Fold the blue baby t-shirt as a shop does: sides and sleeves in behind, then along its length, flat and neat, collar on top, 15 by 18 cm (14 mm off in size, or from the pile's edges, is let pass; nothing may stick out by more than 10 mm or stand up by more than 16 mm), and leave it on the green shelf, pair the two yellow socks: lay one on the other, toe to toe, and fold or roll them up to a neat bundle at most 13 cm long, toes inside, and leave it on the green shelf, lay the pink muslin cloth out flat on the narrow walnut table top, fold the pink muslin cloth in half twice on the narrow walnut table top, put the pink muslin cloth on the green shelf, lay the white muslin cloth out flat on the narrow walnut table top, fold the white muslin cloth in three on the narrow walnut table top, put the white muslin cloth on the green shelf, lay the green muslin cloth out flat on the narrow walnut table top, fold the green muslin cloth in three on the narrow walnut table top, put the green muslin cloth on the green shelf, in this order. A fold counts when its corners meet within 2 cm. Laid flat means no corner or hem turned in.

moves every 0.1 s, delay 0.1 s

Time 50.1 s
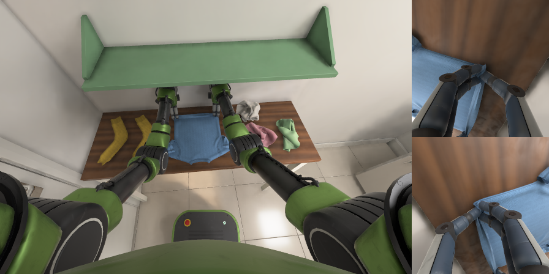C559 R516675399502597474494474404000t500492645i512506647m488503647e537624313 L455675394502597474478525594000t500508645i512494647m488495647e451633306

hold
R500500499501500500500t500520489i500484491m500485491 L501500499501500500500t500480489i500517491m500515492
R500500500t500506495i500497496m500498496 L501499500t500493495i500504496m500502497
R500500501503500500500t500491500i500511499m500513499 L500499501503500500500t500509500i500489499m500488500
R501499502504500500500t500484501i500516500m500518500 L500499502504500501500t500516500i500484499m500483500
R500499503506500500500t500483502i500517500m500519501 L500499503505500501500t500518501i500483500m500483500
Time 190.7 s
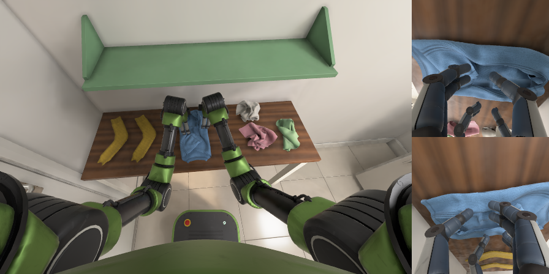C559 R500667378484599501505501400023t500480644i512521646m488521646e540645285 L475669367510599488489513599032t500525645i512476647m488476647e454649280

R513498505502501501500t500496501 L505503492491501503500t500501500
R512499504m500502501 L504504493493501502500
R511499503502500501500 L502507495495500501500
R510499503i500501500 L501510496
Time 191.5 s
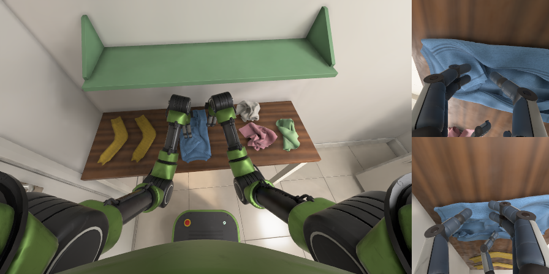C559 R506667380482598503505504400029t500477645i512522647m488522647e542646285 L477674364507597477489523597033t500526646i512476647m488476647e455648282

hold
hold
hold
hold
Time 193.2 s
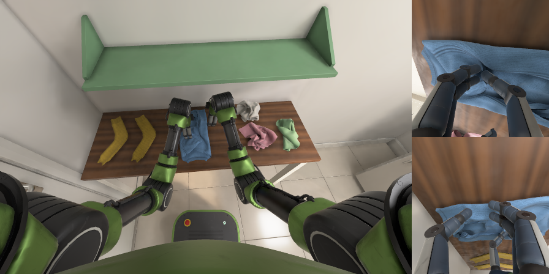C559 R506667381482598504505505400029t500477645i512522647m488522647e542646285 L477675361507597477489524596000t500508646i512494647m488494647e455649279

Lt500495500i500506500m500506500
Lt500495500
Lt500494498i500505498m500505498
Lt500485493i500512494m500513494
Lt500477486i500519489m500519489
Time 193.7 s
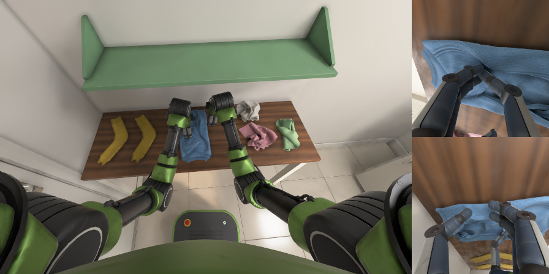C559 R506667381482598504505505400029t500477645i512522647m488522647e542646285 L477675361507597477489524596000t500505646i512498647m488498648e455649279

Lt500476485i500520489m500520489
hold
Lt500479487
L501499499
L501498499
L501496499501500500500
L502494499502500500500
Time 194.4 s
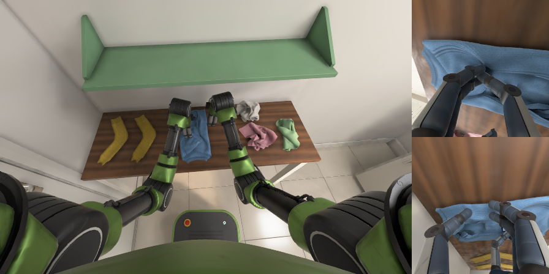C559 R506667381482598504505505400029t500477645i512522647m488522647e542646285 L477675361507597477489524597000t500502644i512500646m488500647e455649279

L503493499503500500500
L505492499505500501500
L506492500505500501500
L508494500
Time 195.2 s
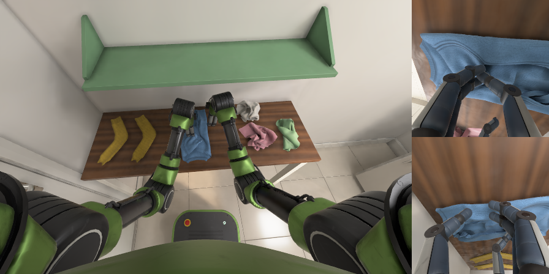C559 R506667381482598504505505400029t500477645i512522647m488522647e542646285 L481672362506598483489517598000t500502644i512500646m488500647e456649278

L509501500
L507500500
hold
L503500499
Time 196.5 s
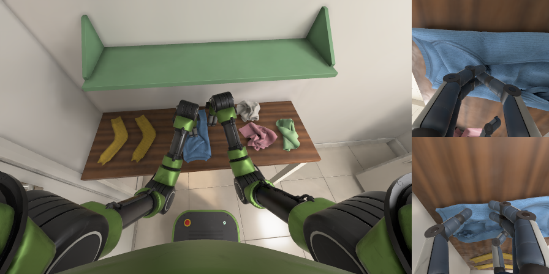C559 R506667381482598504505505400029t500477645i512522647m488522647e542646285 L484674362507599486489515598000t500502644i512500646m488500647e457650277

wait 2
L500499499
L500499499501500500500t500484490i500513492m500513492
L500498500502500500500t500500497i500497498m500497498
Lt500517501i500486500m500486500
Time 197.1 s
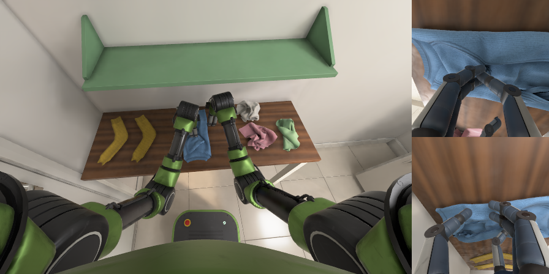C559 R506667381482598504505505400029t500477645i512522647m488522647e542646285 L485674362507599487489514598000t500502644i512500646m488500646e457650276

L500498500502500500500i500481501m500480501
L500498500502500501500t500518502i500484501m500484501
L500498500502500501500t500512501i500486501m500486501
L500497500502500500500m500492500
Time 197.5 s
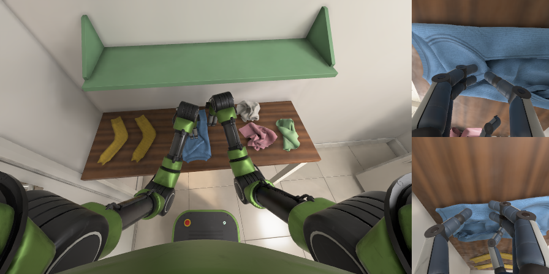C559 R506667381482598504505505400029t500477645i512522647m488522647e542646285 L484674362506599489489512599020t500519645i512483646m488483647e457650276

L500495500502500500500
L499491501503500500500
L498488502503500500500
L498485503504500500500
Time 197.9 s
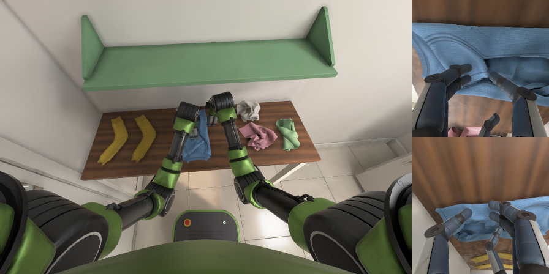C559 R506667381482598504505505400029t500477645i512522647m488522647e542646285 L484672363506599492489509599031t500525645i512477647m488476647e457650276

L497484505505499500500
L495487508505499501500
L493492511504500501500
L491495514
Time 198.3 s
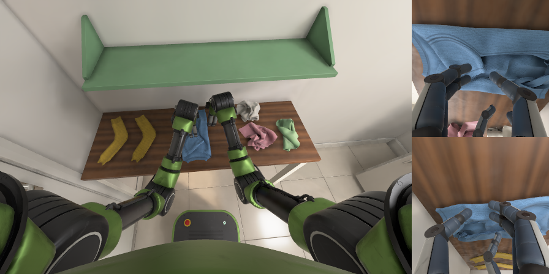C559 R506667381482598504505505400029t500477645i512522647m488522647e542646285 L483668365506600496488504599031t500525645i512476647m488476647e457650277

L489497517502500500500
L487498520
L485498522502500500500
L485499522502500500500
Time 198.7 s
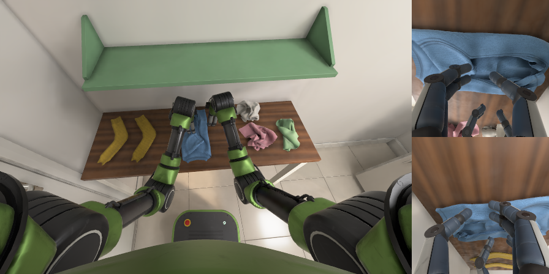C558 R506667381482598504505505400029t500477645i512522647m488522647e542646285 L479667372505600498488502599031t500525645i512476647m488476647e456648280

L485499523
L486499523502500500500
L487499523
L488500522
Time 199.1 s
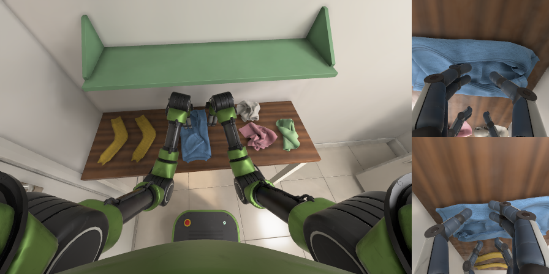C559 R506667381482598504505505400029t500477645i512522647m488522647e542646285 L475667378505600500488501599031t500525645i512476647m488476647e455646285

L490501522
L491502520
L492503519
L493503516
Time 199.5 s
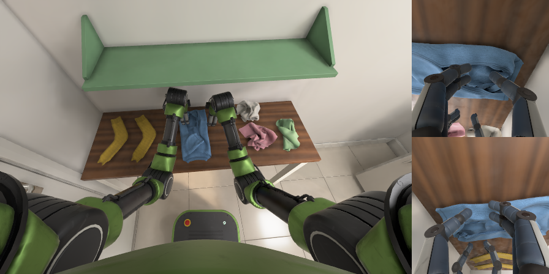C559 R506667381482598504505505400029t500477645i512522647m488522647e542646285 L472668385505600500488501599031t500525645i512476647m488476647e455644290

L494502513
L496502510
L498501507
hold
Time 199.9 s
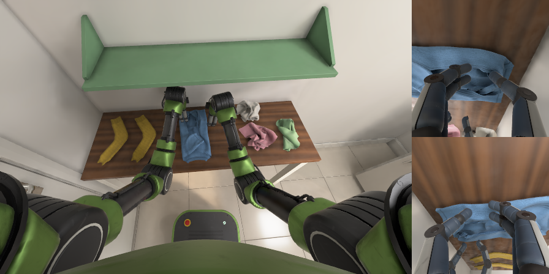C559 R506667380482598504505505400029t500477645i512522647m488522647e542646285 L470669390505600500488501599031t500525645i512476647m488476647e454643292

hold
hold
hold
L500501499
L500502499
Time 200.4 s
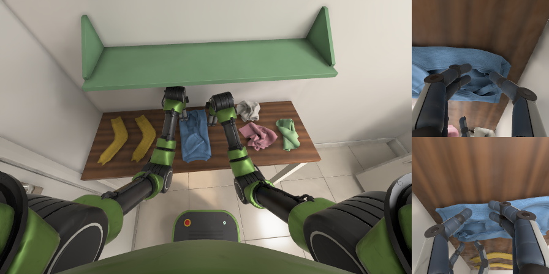C559 R506667380482598504505505400029t500477645i512522647m488522647e542646285 L470669391505600500488500599031t500525645i512476647m488476647e454642293

L499505499
L499507499500500501500
L499510500
L499511500
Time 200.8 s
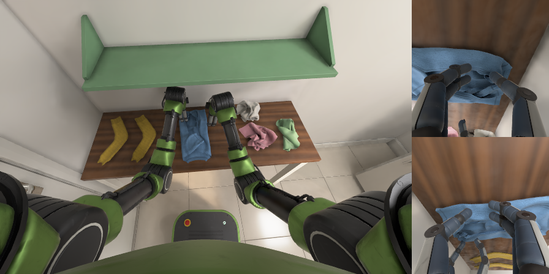C559 R506667380482598504505505400029t500477645i512522647m488522647e542646285 L469671391505600500488500599031t500525645i512476647m488476647e454643292

L499511500500500501500
L499510500
L499508500
L499506500
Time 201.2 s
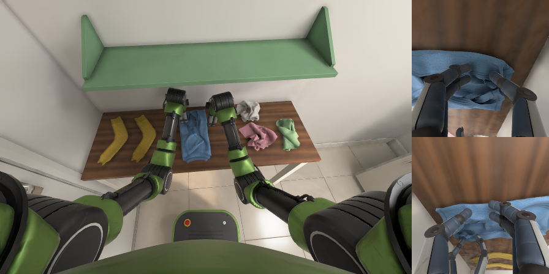C559 R506667381482598504505505400029t500477645i512522647m488522647e542646285 L469675391504600500488500599031t500525645i512476647m488476647e454643291

hold
hold
L500500499
hold
hold
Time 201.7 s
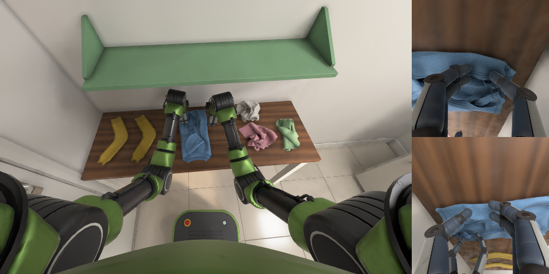C559 R506667381482598504505505400029t500477645i512522647m488522647e542646285 L469676391504600500488500599031t500525645i512476647m488476647e454643291

Lt500495500i500506500m500506500
hold
Lt500495500
Lt500495500i500506500m500506500
Lt500495500i500506500m500506500
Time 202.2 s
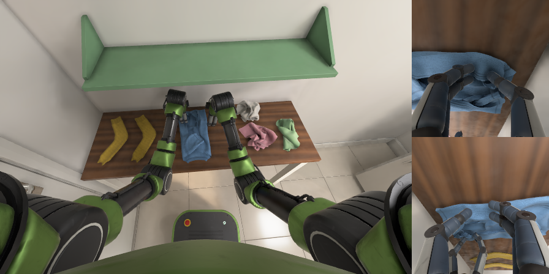C559 R506667381482598504505505400029t500477645i512522647m488522647e542646285 L469676391504600500488500599020t500519645i512482647m488482647e454643291

Lt500495500i500506500m500506500
Lt500495500i500506500m500506500
Lt500495500i500506500m500506500
Lt500495500i500506500m500506500
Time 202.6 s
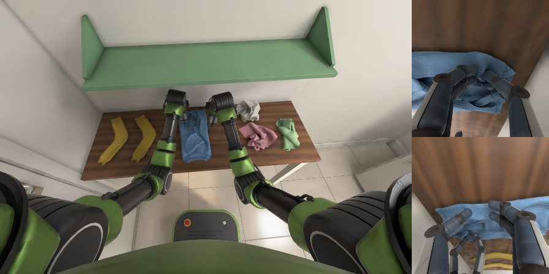C559 R506667381482598504505505400029t500477645i512522647m488522647e542646285 L469676391504600500488500599008t500513646i512489647m488489647e454643291

Lt500495500i500506500m500506500
Lt500495500i500506499m500506499
Lt500495500i500507499m500507499
Lt500494499i500507499m500507499
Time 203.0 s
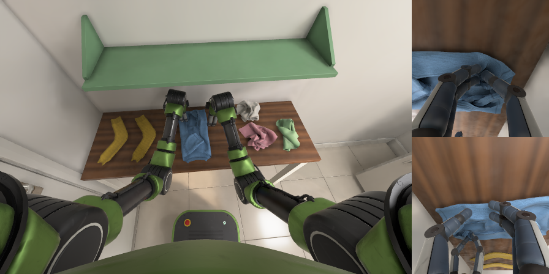C559 R506667381482598504505505400029t500477645i512522647m488522647e542646285 L469676391504600500488500599000t500510646i512494647m488494647e454643291

Lt500495499
Lt500488495i500509496m500508496
Lt500479489i500516492m500515492
Lt500473484i500521488m500520489
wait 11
L501498499
L501497499
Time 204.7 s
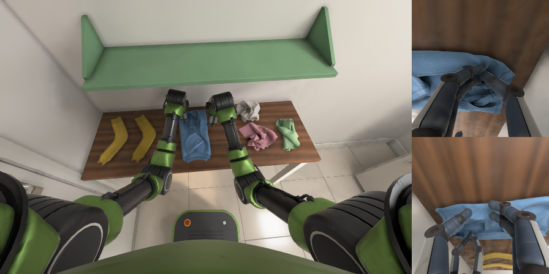C559 R506667381482598504505505400029t500477645i512522647m488522647e542646285 L469676391504600500488500599000t500507646i512496647m488496647e454643291

L502495500
L503494500
L504493501
L506493501
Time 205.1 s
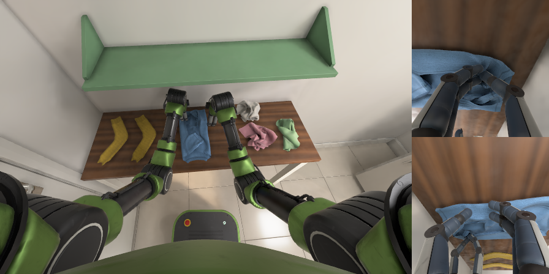C559 R506667381482598504505505400029t500477645i512522647m488522647e542646285 L470674391504600500488500599000t500507646i512496647m488496647e454643292

L507494501t500476486
L509497501
L509499501
L510501501
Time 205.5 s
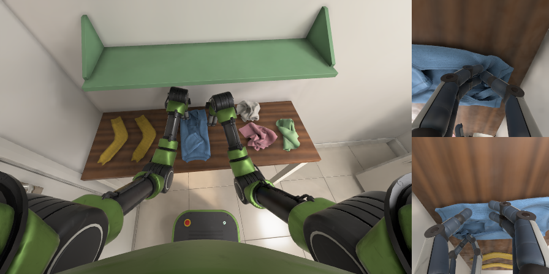C559 R506667381482598504505505400029t500477645i512522647m488522647e542646285 L472673392504600500488500599000t500507646i512496647m488496647e455642293

L509501501
L509501501
L507501501
hold
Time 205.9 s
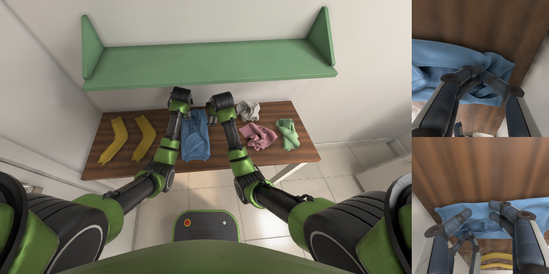C559 R506667380482598504505505400029t500477645i512522647m488522647e542646285 L475674393504600500488500599000t500507646i512496647m488496647e457642294

L503500500
hold
hold
hold
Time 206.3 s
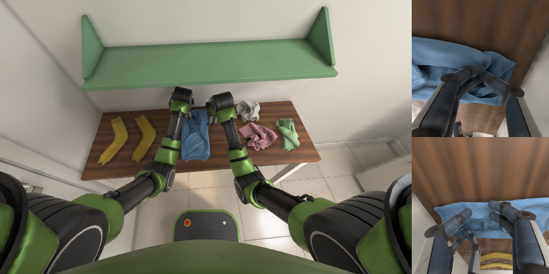C559 R506667380482598504505505400029t500477645i512522647m488522647e542646285 L476674393504600500488500599000t500507646i512496647m488496647e457641294

R500500501 L500500500i500519490m500519490
R499500502 Lt500485491i500510493m500510493
R499499504 L499501500t500502497i500494498m500494498
R499499505 Lt500515500i500485500m500483500
R499499505 L499500500t500518501i500481500m500481500
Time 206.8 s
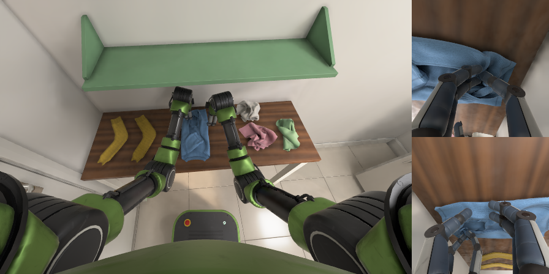C559 R506667382482598504505505400029t500477645i512522647m488522647e542645286 L475674393504600500488500599008t500513644i512489646m488488646e457641294

R498499505 L500500500t500516502i500483501m500483501
R498499504 L500500500t500507500i500491500m500492500
R498499505 L500500500t500501500i500497500m500498500
R499499505 L500499500
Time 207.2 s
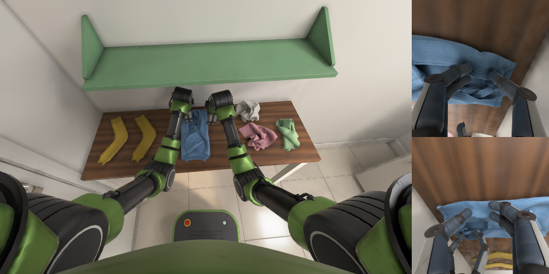C559 R506667384482598504505504400029t500477645i512522647m488522647e542644287 L475675393504600500488500599031t500524645i512477646m488476646e457641294

R499499505 L500497500501500500500t500498500i500501500
R498499506 L500495500t500495498i500504499m500504499
R497500509501500499500 L500493500501500499500t500493498i500506499m500505499
R495499513 L500491500502500498500t500495499i500505499
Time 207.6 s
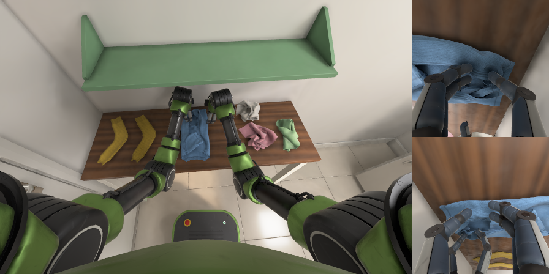C559 R505667386483598504505505400029t500477645i512522647m488522647e541643289 L475674394504600501488500599024t500520644i512480646m488479646e457641294

R494499516501500498500 L499489501t500504502i500498501m500498501
R492499519500500498500 L498489502502500497500t500506502
R491499521500500498500 L498489504502500497500
R490499523500500498500 L497491506502500497500
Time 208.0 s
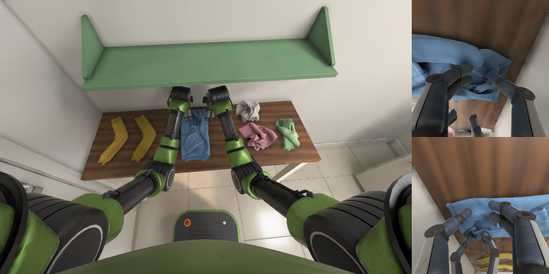C559 R503667392485599504505505400029t500477645i512522647m488522647e539640294 L475671395507600503488498599028t500523645i512478646m488478647e456641294

R490500523501500497500 L497493507502500498500
R490501521 L495495508502500498500
R490501519501500498500 L494496509
R491502515501501498500 L493496510502500499500
